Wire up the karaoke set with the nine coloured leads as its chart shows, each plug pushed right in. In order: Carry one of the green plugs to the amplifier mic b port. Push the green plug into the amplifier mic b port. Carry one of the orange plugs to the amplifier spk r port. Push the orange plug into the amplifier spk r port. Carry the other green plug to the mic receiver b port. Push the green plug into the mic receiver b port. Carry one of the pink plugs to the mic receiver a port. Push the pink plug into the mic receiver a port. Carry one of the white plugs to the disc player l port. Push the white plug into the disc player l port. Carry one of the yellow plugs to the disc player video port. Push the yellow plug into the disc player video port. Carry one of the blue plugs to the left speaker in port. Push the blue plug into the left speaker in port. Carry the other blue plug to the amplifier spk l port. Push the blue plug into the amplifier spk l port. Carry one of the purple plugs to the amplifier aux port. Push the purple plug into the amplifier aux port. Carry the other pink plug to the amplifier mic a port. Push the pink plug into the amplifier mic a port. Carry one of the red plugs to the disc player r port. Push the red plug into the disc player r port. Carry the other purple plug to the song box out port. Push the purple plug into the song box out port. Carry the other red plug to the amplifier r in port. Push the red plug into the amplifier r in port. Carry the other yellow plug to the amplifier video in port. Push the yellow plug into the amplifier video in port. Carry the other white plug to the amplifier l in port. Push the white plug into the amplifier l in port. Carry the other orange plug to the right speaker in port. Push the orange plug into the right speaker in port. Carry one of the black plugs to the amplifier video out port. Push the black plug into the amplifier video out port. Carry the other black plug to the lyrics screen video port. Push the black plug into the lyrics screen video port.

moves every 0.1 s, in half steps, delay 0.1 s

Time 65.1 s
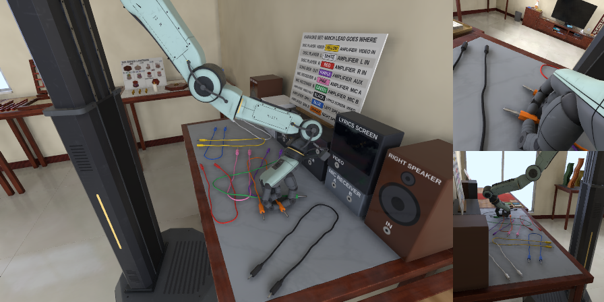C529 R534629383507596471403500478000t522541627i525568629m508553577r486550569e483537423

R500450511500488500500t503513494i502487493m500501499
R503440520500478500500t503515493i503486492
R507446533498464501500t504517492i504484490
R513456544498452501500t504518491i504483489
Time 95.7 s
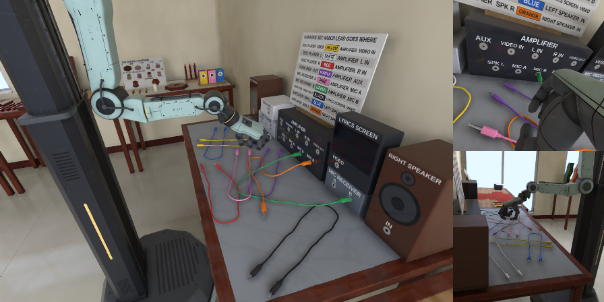C529 R519610456506596529598499481011t522535628i523578630m508552590r486548580e400550434

B497500507
R501500497
hold
hold
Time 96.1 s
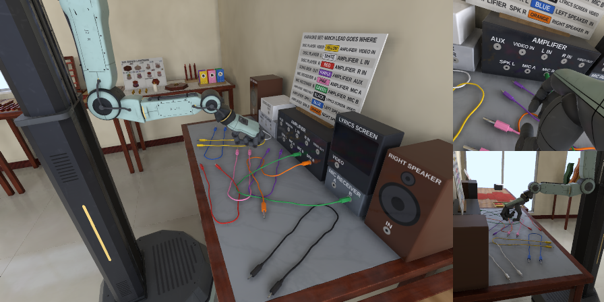C529 R517610460505596529599499484011t522535628i523578630m508552590r486548580e398550433

R500500500
hold
hold
R500518500
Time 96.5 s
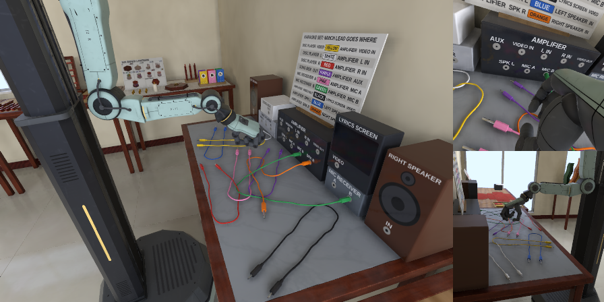C529 R517611459505596529599499484011t522535628i523578630m508552590r486548580e398550433

R502536499
R500540500
R500534500500502500500
R500520500
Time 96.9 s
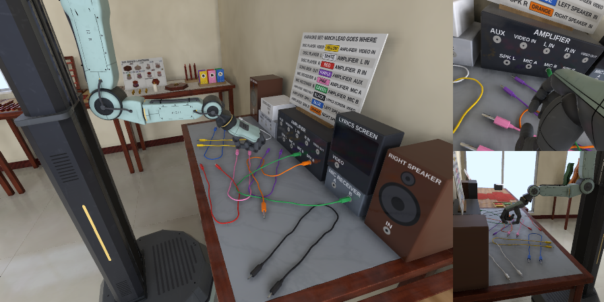C529 R517617459505596529599500484011t522535628i523578630m508552590r486548580e399550433

hold
hold
hold
R501506515
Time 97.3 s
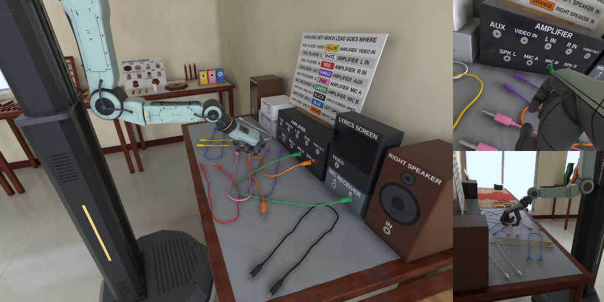C529 R517619459505596529599500483011t522535628i523578630m508552590r486548580e400550433

R503514527
R505522528
R504526522
R502526512
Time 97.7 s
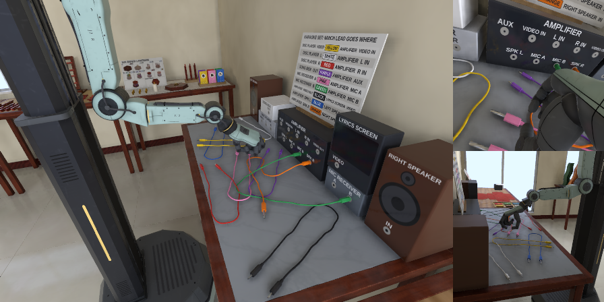C529 R518623464505596529599500483011t522535628i523578630m508552590r486548580e401550433

R499524504
R500518500503500501500
R500514500
R501508508
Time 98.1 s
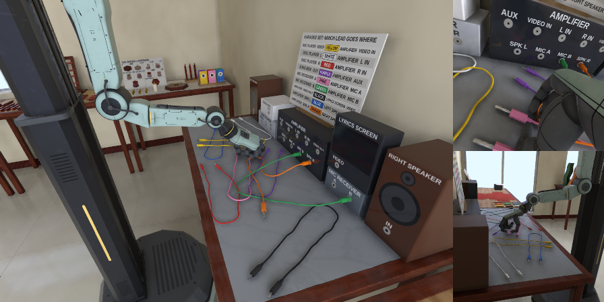C529 R518628465504595530599501483011t522535628i523578630m508552590r486548580e403550433

R502502516
R502500516
R502500516
hold
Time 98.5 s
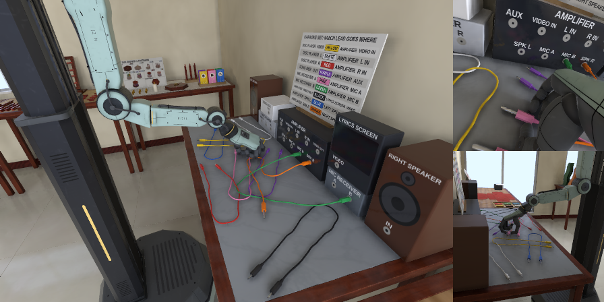C529 R518629469505595530599500483011t522535628i523578630m508552590r486548580e405550433

R501502502
hold
hold
Rt500501501
hold
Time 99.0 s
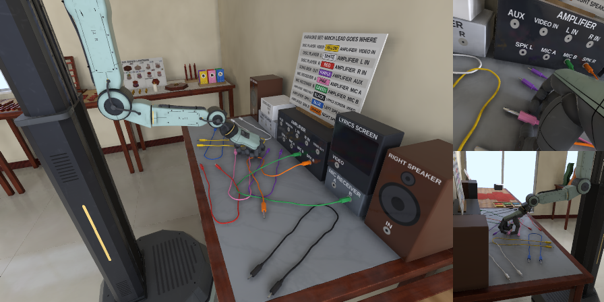C529 R518629469505595530599500484011t522535628i523578630m508552590r486548580e405550433

R500502500t500503500i500497500
R500504500t500504500i501495500
hold
R500504500i501495500
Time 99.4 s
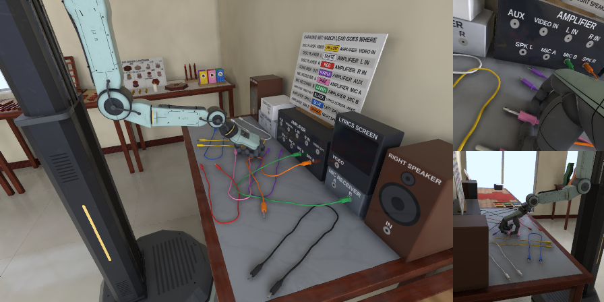C529 R518629469505595530599500484008t522537628i524575630m508552590r486548580e405550433

R500506500i500495500
R500508500t499502500
Rt500499500i499500500
Rt500505498i501495497m500500498r500500499
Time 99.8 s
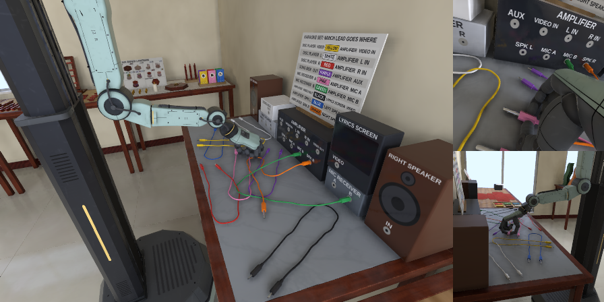C529 R518629469505595530599500484003t523539628i524570630m508552590r486548580e405550433

R500506500t501512494i502488493m500499496r500500496
Rt502518491i504483490
Rt502517492m500500496r500500496
R500504500t502518493i503484492m500500496r500500497
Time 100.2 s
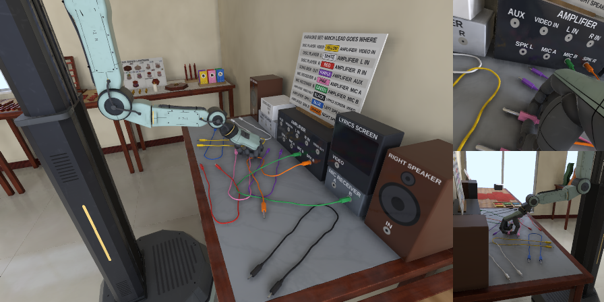C529 R518629469505595530599500484000t523540626i525568629m508552586r486548576e405550433

Rm500500496r500500497
R500506500t502518492m500500496r500501497
Ri503484491m500500496r500501497
R500506500
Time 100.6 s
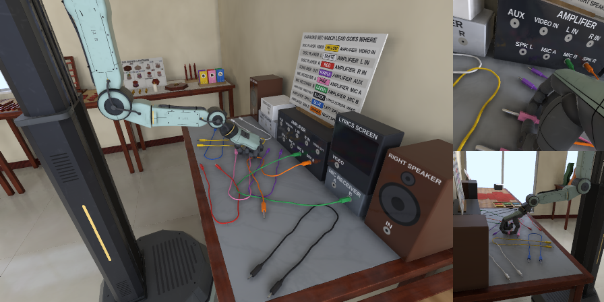C529 R518629469505595530599500483000t523541627i526567629m508552581r486549573e405550433

Rm500501497r500501497
hold
hold
R501480497m500501498r500502498
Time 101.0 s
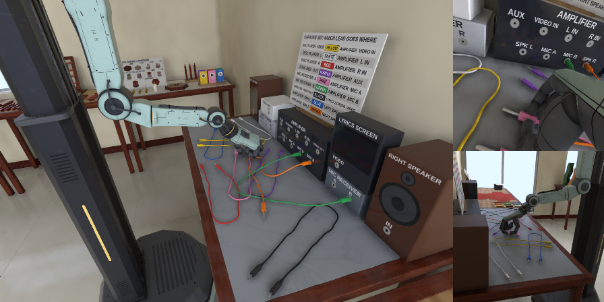C529 R518629469505595530599500483000t523541627i525567629m508553577r486550569e405550433

R504456492498504501500
R514440474497512499500t502516492i503485492
R521438452500520500500t503518491i504484490
R533448431500530500500
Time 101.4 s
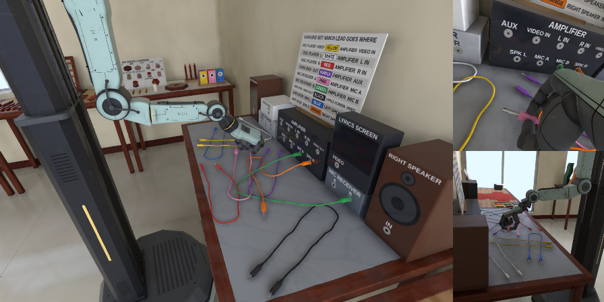C529 R520621466506596528598500479001t522541627i525567630m508554576r486552567e403550433

R541462418500536500500
R545474410500540500500
R546484408498542501500
R545494406498542501500
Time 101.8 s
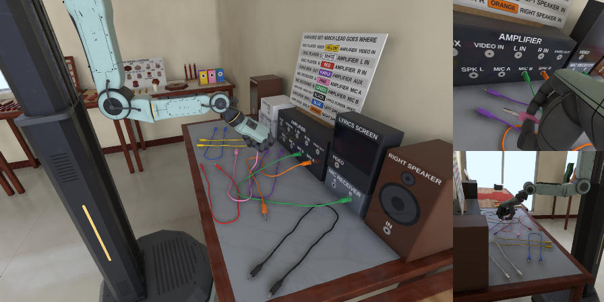C529 R528611449513595527589500455001t522541627i525567629m508554576r486552567e406550434

R545496406497542499500
R545498406497542499500
R548498407497544499500
R548496407498544501500
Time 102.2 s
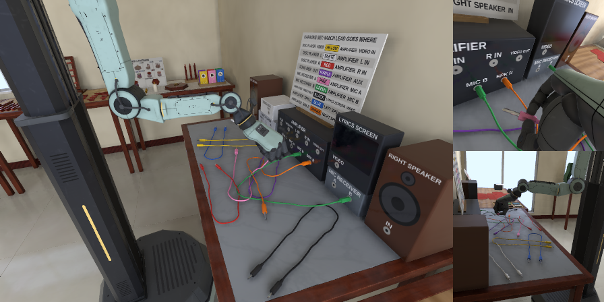C529 R538610428521595522570501429001t522541627i525567629m508554576r486552567e416550435

R547494405496542501500
R547496405496542499500
R547498409497542499500
R549510423498536501500
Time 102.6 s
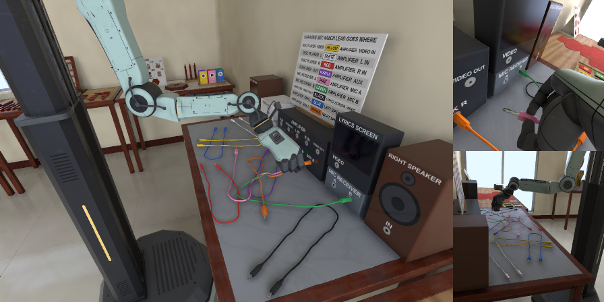C529 R549609406527595513544500410001t522541627i525567629m508554576r486552567e431549433

R549524440498530501500
R541534465498520501500
R531538485498510501500
R521534495
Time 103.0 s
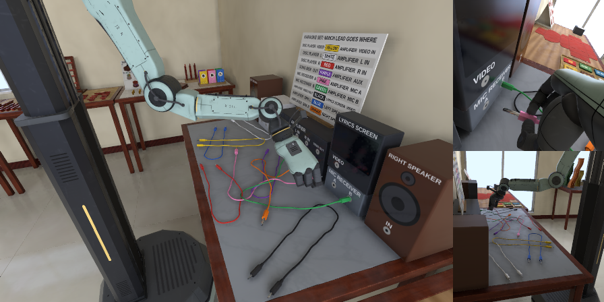C529 R559614393529596507523501403001t522541627i525567629m508554576r486552567e448544430

R513526500497502499500
R507514502
Rt503516492i503485492
Rt502512495i502489495m500501499r500500499
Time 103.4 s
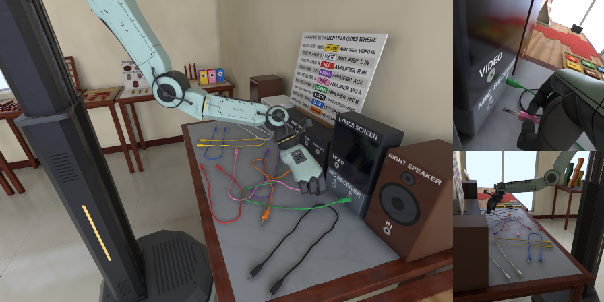C529 R563620392529596505520499402001t522541627i525567629m508554576r486552567e454541429

Rt501508497i501493497
Rt501507497
hold
Rm500500501r500500501
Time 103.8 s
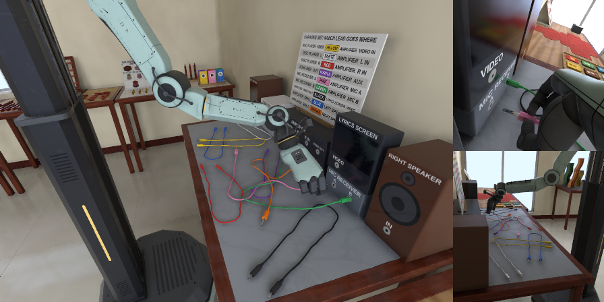C529 R563620392529595505520499402002t523540628i525568630m508555575r486552566e454541429

R509506501502502499500
R518510502501502497500
R520510503499502498500
R521506505499502498500
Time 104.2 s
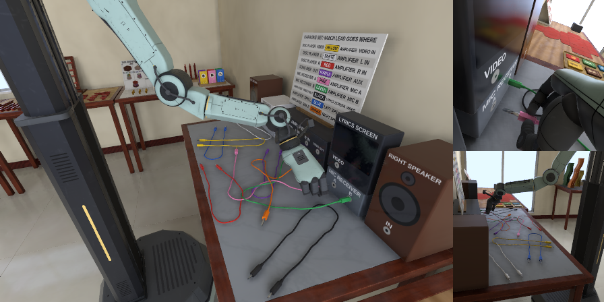C529 R565621393530595506519500402002t523540628i525568630m508555576r486552567e457540429

R516502503
R509500501
R507500502
R510498503
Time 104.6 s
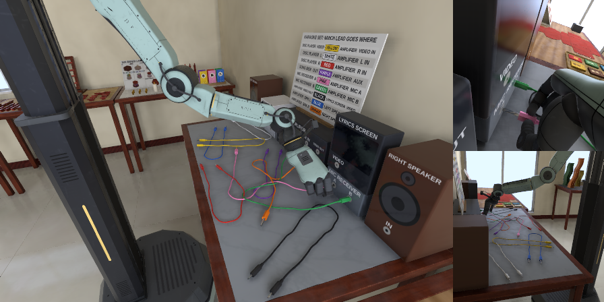C529 R568622393531595505519499402002t523540628i525568630m508555576r486552567e461537429

R511500502
R510500503
R510500503
R510500503
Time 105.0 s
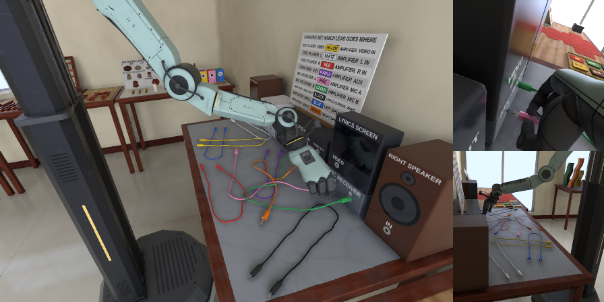C529 R570622394531595505519499402002t523540628i525568630m508555576r486552567e464536429

R511498502
R514498504t502510496i502491496m500499500
R512500504t502512494i502489494
Rt503514494i503488493
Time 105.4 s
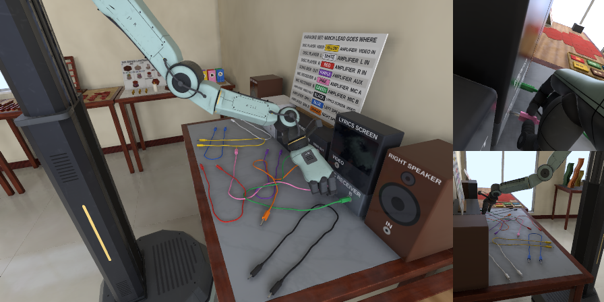C529 R572622394531595505518499402002t522540628i525568630m508555576r486552567e467534429

Rt503516493i503486492
Rt503518492i503484491
Rt503518491i501483490
Rt502514493i501487492
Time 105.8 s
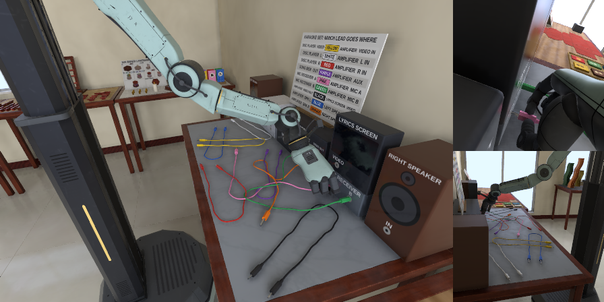C529 R572622394531595505518499402001t523541628i527568630m508554576r486552567e467534429

R502500499t501505498i502494497
Rt501500500i502500500
R503500501t500499500i500501500
R501502502
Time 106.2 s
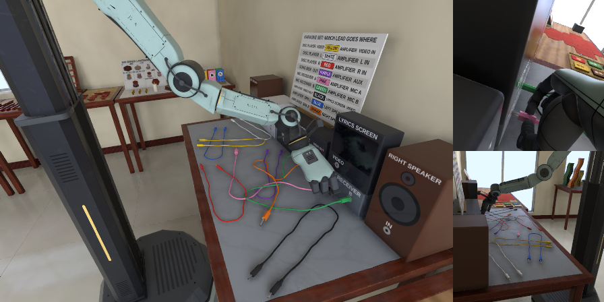C529 R573622394531595505518499402002t523540628i527568630m508554576r486552567e467534429

R491502499502502499500t500499500i500501500
R482502496503504497500t500497500i500503500
R476504493502506495500t500494502i499507500m500499504r500498503
R479500495501506496500t500494501i498507500m500499507r500497507
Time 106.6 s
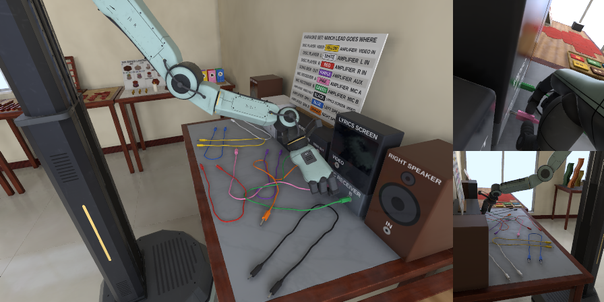C529 R571622394532595506517500401005t523538628i527570630m508554576r486552567e464536429

R487500498t500498500i498504500m500501508r500497508
Rt500502499i498501500m500500507r500498507
Rt500503500m499500506r500500505
Ri499500500m499499505r500500504
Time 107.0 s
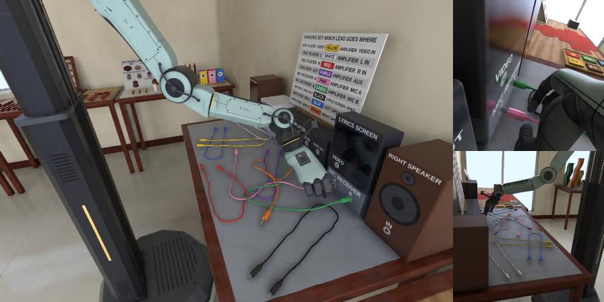C529 R568622394534594505514500401012t523534629i525577630m508554584r486548576e461538429

Ri500499500
Rt500504500i500495500
hold
Rt500504500i500495500
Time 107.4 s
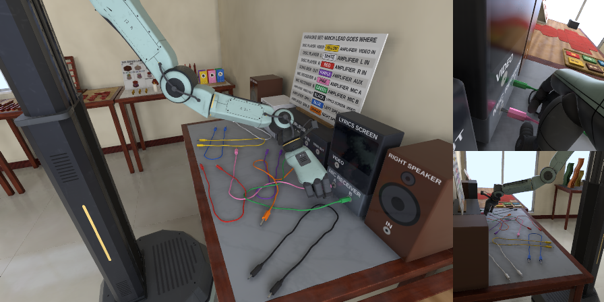C529 R568622394534594505514500401008t523536629i524575630m507552589r486548579e461538429

Ri501495500
Ri501495500
Rt500502500i501495500
Rt499504500i500495500
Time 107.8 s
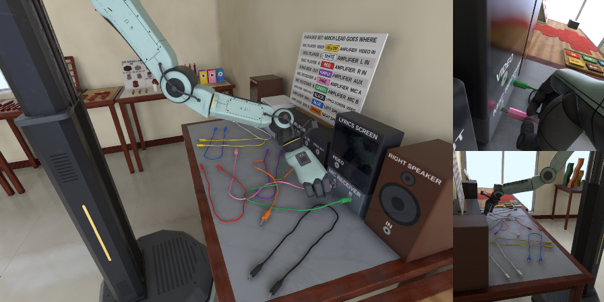C529 R568623394534594505514500401001t523540629i525569631m507552589r486548579e461538429

Rt499504500i500495500
Rt500500499i500500499
R499500498t501507496i501493496m500500499r500500499
Rt502514492i503487492m501500496r500500496
